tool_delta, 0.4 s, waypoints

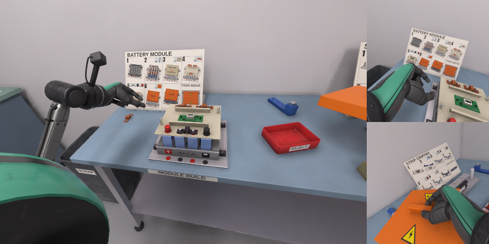R 574 240 361, -36 61 70, 90 3 44, 5, tips 17 33 125, 16 61 126, 6 45 63, -10 43 56, -22 42 51. L -169 255 473, 67 68 29, 35 6 -93, 15, tips 15 -25 125, 15 -67 125, 6 -44 74, -10 -40 66, -22 -39 59. Base. Head 35 30. Camera 445, -5 60 80, 100 8 0

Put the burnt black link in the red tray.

R500500500500500500495t502513496i502487496m500500500r500499500l501499500 L525554540484479526500t500500500i500500500m500500500r500500500l500500500 B500500500
